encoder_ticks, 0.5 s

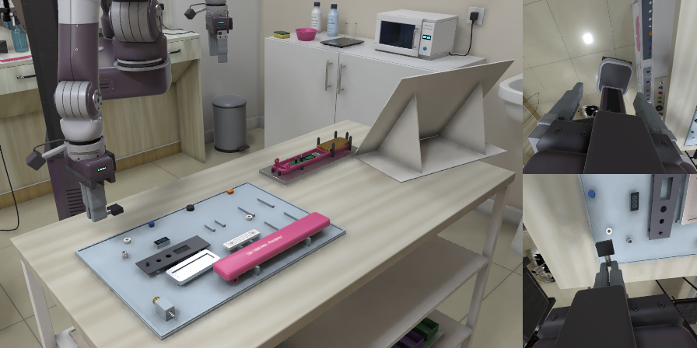R joints 113 28 46 83 -1 23 -139, -91 -535 96, -1 0 -100, 43 -90 0, 7. L joints -16 11 15 127 0 27 16, 331 108 236, 0 0 -100, 0 -100 0, 94. Torso joints 820. Base. Camera -70 -1414 572, 30 85 -43, 94 -34 0
3339,2363,2572,2991,2042,2309,470,7,1862,2176,2217,3498,2047,2350,2235,94,820,0,0,2048

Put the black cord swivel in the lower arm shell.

3156,2220,2667,3161,2053,2193,651,0,1862,2178,2214,3499,2049,2349,2233,94,820,0,0,2048
